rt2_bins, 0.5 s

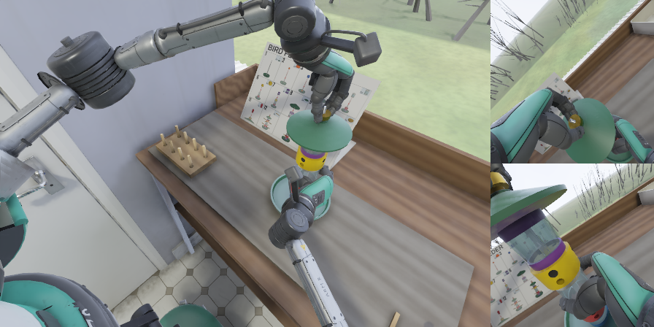R 592 1 1072, 58 71 -40, 78 -63 1, 42, tips 16 17 124, 23 72 125, 7 76 125, -11 44 56, -22 42 51. L 584 -6 1261, 0 1 -100, -98 19 0, 20, tips 20 -29 124, 21 -65 125, 6 -63 124, -10 -40 61, -21 -40 55. Base. Camera 200 -159 1538, 48 47 -74, 69 -73 -1

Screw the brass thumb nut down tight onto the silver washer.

0 128 128 128 128 128 128 184 128 128 128 128 128 128 128 128 128 128 128 128 128 128 128 128 128 128 128 128 52 245 127 127 127 129 127 129 128 128 128 128 127 126 128 127 126 128 128 128
